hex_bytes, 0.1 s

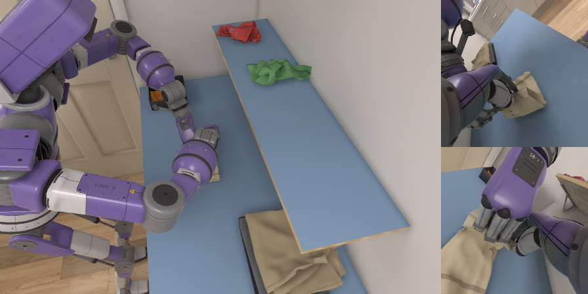R -55 836 722, 17 97 17, -9 -15 98, 2, tips 18 45 122, 22 58 125, 4 65 125, -13 68 121. L -135 837 723, 16 97 19, -29 -14 95, 0, tips 15 -54 119, 22 -63 126, 4 -65 125, -12 -68 122. Base. Camera 1700, -2 76 65, 100 3 0

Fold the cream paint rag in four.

80479C8347D8804806FFF8008008008008008008008008008008008008217AE83B7C180980FFFF800800800800800800800800800800800800800800800
